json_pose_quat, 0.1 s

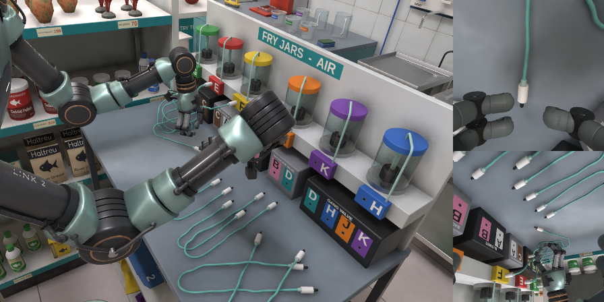R 556 -41 1070, 9 66 -75, -99 14 0, 126, tips 0 -75 146, 12 74 147, -12 74 147. L 549 277 919, 14 -8 -99, 72 70 4, 24, tips 0 21 130, 12 -20 131, -12 -20 131. Base. Camera 295 -604 1516, 32 74 -59, 94 -34 7
{"right": {"position": [0.556, -0.041, 1.070], "rotation": [0.269, -0.614, 0.704, 0.235], "gripper": 0.126, "thumb": [0.000, -0.075, 0.146], "index": [0.012, 0.074, 0.147], "middle": [-0.012, 0.074, 0.147]}, "left": {"position": [0.549, 0.277, 0.919], "rotation": [0.080, 0.390, 0.917, -0.011], "gripper": 0.024, "thumb": [0.000, 0.021, 0.130], "index": [0.012, -0.020, 0.131], "middle": [-0.012, -0.020, 0.131]}, "base": [0.000, 0.000, 0.000]}

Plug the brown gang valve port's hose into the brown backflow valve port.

{"right": {"rotation": [0.268, -0.614, 0.704, 0.235]}, "left": {"position": [0.556, 0.266, 0.908], "rotation": [0.087, 0.416, 0.904, -0.041], "middle": [-0.012, -0.020, 0.130]}}
